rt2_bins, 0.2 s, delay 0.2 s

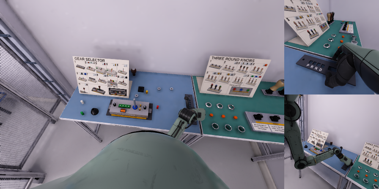R 540 -315 879, 54 4 -84, 2 -100 -4, 35, tips 20 19 137, 20 94 138, 8 52 89, -14 49 80. Base. Camera 102 8 1647, 58 6 -81, 11 -99 0

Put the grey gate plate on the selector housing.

0 128 128 128 128 128 128 175 128 128 128 128 128 128 128 128 128 128 128 128 128 128 128
